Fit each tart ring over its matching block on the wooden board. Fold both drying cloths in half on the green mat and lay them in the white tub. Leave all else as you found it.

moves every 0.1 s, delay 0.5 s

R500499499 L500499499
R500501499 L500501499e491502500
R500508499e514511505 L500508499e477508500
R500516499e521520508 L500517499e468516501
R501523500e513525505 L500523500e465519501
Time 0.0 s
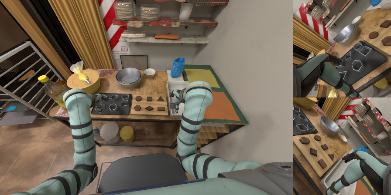C551 R536605327500600500490500600081t513490603i518589604m503590605e542622264 L436617331500600500510500401081t513510603i518411604m503410605e438623254

R500526501e501525499 L500525500e470519500
R500524500499500500500e491523498 L500523499e484520501
R500523499e490522499 L500519498e497522503
R500525500498500500500e496523500 L500518499e501523504
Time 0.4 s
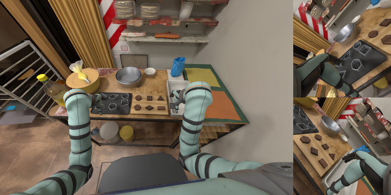C552 R536606326500600500490500600081t513490603i518589604m503590605e546621264 L436618330500600500510500401081t513510603i518411604m503410605e433622253

R501527501497500500500e499523501 L501518499e502523504
R501525501498500500500e495522502 L501514499e502522506
R500517500499500500500e480518504 L501508499e495519511
Re483509504 Le489507509
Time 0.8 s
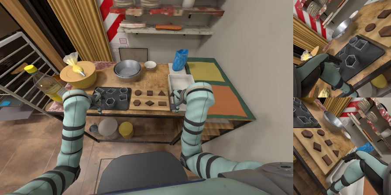C554 R536607322500600499490501600081t513490603i518589604m503590605e548622260 L437619325500600500510500401081t513510603i518411604m503410605e422620248

R499499499 L499498499
hold
hold
hold
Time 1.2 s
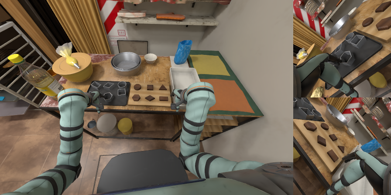C556 R537608317500600495490505599081t513490603i518589604m503590605e547621255 L437616320500600500510500401081t513510603i518411604m503410605e422620245

R502493509503500500500e514499511 L501497500
R502484519507500501500e530498523 L500494500
R504476528511500501500e549494534 L500492500
R507470534514500501500e567486540 L501490499
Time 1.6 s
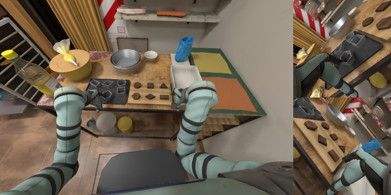C556 R537607316500600495490505599081t513490603i518589604m503590605e542622255 L438614319500600500510500401081t513510603i518411604m503410605e420620246

R511468535515501502500e564480536 L502489500
R518469530514502502500e545481525 L502490502500499500500t500498501i500502501m500503500
R532476516508506501500e527489511 L503494505500497500500t500492501i500508501m500508500e501497510
R544483502503509501500 L504497509500496500500t500489501i500511501m500512500e495495510
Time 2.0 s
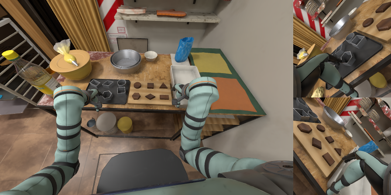C556 R538603323500600503490497599081t513490603i518589604m503590605e549621260 L438613319500600500510500401081t513510603i518411604m503410605e421620247

R549487495500511500500 L504499510500496501500t500494502i500504501m500503500e494494510
R551489493499511500500 L504500510500496500500t500481501i500511501m500507500e494495510
R552489494498511500500e535489496 L505499511501496500500t500497500i500503500m500503500e498495510
R552489494498512499500e557479490 L505499511501496500500t500488500i500508500m500506500e502496509
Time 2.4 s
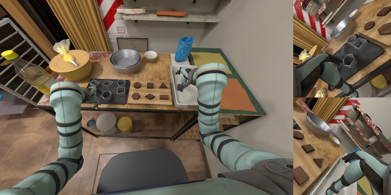C556 R547589338499598522495478597081t513490603i518589604m503590605e574613275 L438609321500600500512500401081t513507604i518414605m503414605e423619251

R552489493498512499500e562473483 L505499511500496500500t500508499i500495499m500501500e503496509
R551489492498511500500e558471478 L505499510500496500500t500497500i500502500m500503500
R550488493498510500500e548470475 L504499510501496500500t500507499i500497499m500498500
R547488494499510500500e530479481 L504500510500496500500t500504499
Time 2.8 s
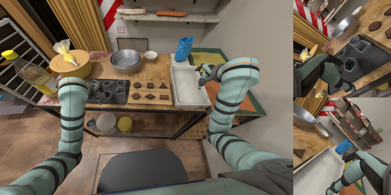C556 R569584336502598521511479597081t513490603i518589604m503590605e585610274 L440609326500600500519500402055t513492606i518426607m504423605e422617256

R538490494499509500500e514490489 L503499508500497500500m500498500
R527493496499507500500 L501500506501498500500
R514495498 L500499503
hold
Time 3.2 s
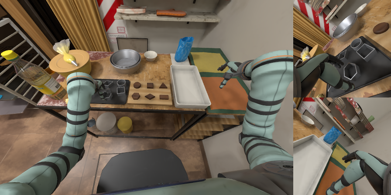C556 R590580333505598518526482595081t513490603i518589604m503590605e605601267 L442609331500600500524500403056t513494606i518425606m504425605e423616259

hold
R499498498
hold
hold
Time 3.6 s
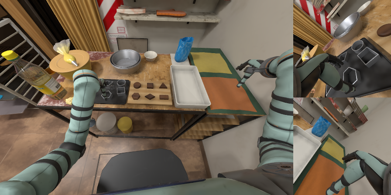C556 R605577331506599515537483591081t513490603i518589604m503590605e614594260 L443610334499600500528500404063t513498605i518423605m504423605e424614262

hold
R498497498 L498498498
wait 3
L500507499
L500515499
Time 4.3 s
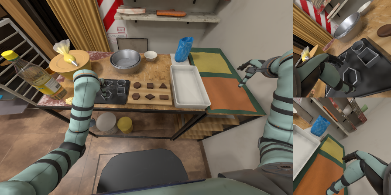C556 R606577331506599515537483591081t513490603i518589604m503590605e614594260 L443610334500600500528500404063t513498605i518423605m504423605e424614262

L498517499
L498516500t500498500i500503500m500503500
R499498499 L499510500t500492500i500509500m500508500
L500504499t500488500i500512500m500512500
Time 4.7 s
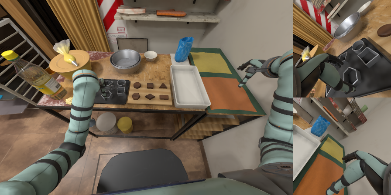C556 R605577331506599515537483591081t513490603i518589604m503590605e615594260 L443610334500600500528500404063t513498605i518423605m504423605e424614262

Lt500489500i500507500m500511500
Lt500501500i500501500m500505500
Lt500497500i500502500m500500499
Lt500491499i500505499m500501499
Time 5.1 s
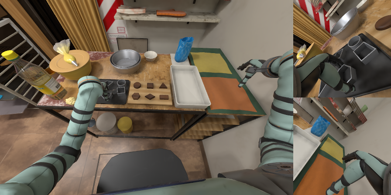C556 R605577331507599515537483591081t513490603i518589604m503590605e615594260 L443618335499600500528500404060t513497605i518425605m504425605e420615258

L499497499t501486499i500508499m500502499
L499487499m500503499
L502475499t501487498i500509499m500506499
L513466498499502500500e517492521
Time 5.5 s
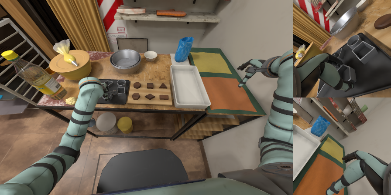C556 R605577331506599515537483591081t513490603i518589604m503590605e614594260 L443618335500600500528500404048t513493605i518432605m504432606e419615258

L526463498499506500500e514487527
L538475498500509500500e506485525
L548490497500510500500e502487520
L551496497500511500500e502486520
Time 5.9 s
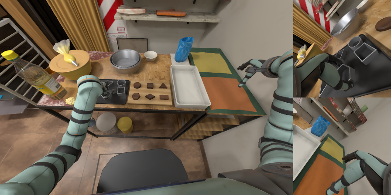C556 R605577331507599515537483591081t513490603i518589604m503590605e615594260 L444615335500600500528500404046t513491605i518433605m504432605e421615259

L551498496500512499500e506487519
L550501496500512499500e505485519
L546504497500511499500e506486516
L531511497500507499500e503493507
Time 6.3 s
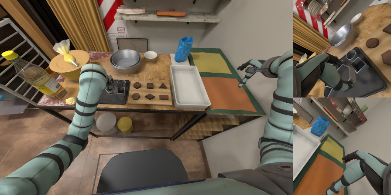C556 R605577331506599515537483591081t513490603i518589604m503590605e614594260 L460603334499600500516500401046t513491604i518433605m504432605e427609271

L515516498500504499500
L504511498
hold
L499499499
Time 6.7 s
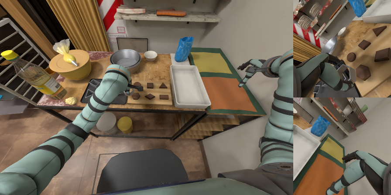C556 R605577331507599515537483591081t513490603i518589604m503590605e615594260 L480603333499600500501500400046t513491604i518433605m504432605e429604277

hold
L500500499
L499505500500499499500
L499509501
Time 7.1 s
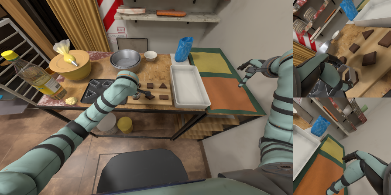C556 R605577331507599515537483591081t513490603i518589604m503590605e614594260 L486609332499600500496500400046t513491604i518433605m504432605e429603278

L499510500500499500500
L499510499t500490500i499507500m500503500
L499506499t500497500i500502500m500501500
L499502499t500501500i500499500m500499500
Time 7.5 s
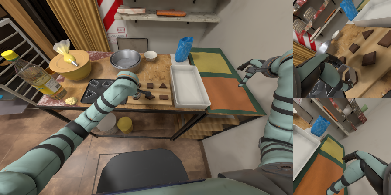C556 R605577331506599515537483591081t513490603i518589604m503590605e614594260 L486610333500600500496500400046t513491604i518433605m504432605e429603278

Lt500501500i500498500
Lt500501500i500498500m500498500
Lt500502500i500498500m500497500
Lt500505500i500495500m500495500
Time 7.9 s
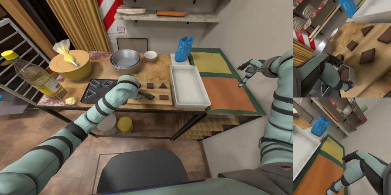C556 R605577331506599515537483591081t513490603i518589604m503590605e614594260 L486615333500600500497500400046t513491604i518433605m503432605e428604277

Lt500504500i500495500
Lt500502500m500497500
L499497498
L499488499t500499500
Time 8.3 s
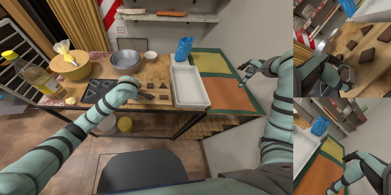C556 R605577331506599515537483591081t513490603i518589604m503590605e614594260 L486615333500600500497500400051t513493604i518430605m503430605e427604277

L498478500t500497500i500502500m500502500
L488473505500502500500t500495500i500503500
L475473511500504500500t500498500i500502500
L464483516500504500500t500499500
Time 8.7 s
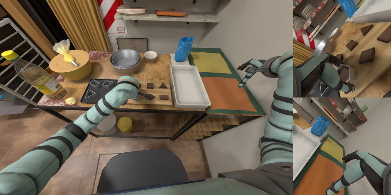C556 R605577331506599515537483591081t513490603i518589604m503590605e614594260 L486615333500600500497500400058t512497604i518426605m503426605e427604277

L458494519500505500500
L456498520500506500500
L456498520501506500500
L456499520501505500500
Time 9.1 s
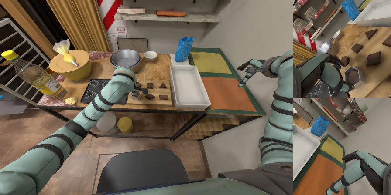C556 R605577331506599515537483591081t513490603i518589604m503590605e614594260 L482606335500600500495500400053t513494604i518428605m503427605e428603279

L456499520500505500500
L457501520500506500500
L460504518501505500500
L472511512501503500500
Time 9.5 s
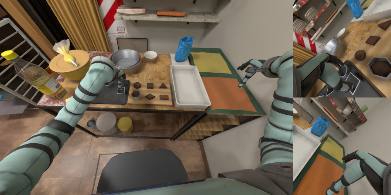C556 R605577331507599515537483591081t513490603i518589604m503590605e615594260 L465603344500600500487500401053t513493604i518428605m503428605e416598279

L487516505
L496511501
L499503499
hold
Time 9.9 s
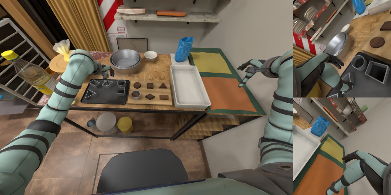C556 R605577331506599515537483591081t513490603i518589604m503590605e615594260 L444604354500600500477500403053t513493604i518428605m503428605e403594276

hold
L500506499
L500514499
L500517498
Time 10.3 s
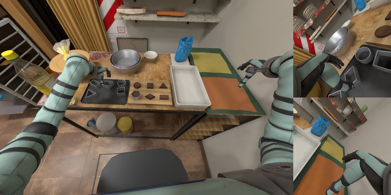C556 R605577331506599515537483591081t513490603i518589604m503590605e615594260 L440609356500600500476500403053t513493604i518428605m503428605e403595274

L500517498t500497500i500503500m500503500
L500510499t500491500i500509500m500508500
L500503499t500488500i500512500m500512500
Lt500495500i500505500m500506500
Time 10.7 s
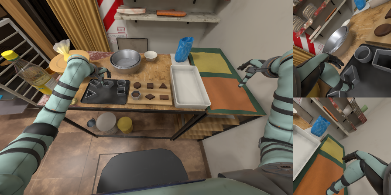C556 R605577331507599515537483591081t513490603i518589604m503590605e615594260 L440613356500600500476500403053t513493604i518428605m503428605e403596273

L499499499t500496500i500502500m500500499
Lt501491499i500504499m500500499
Lt501488498i500506499m500502499
L499497499
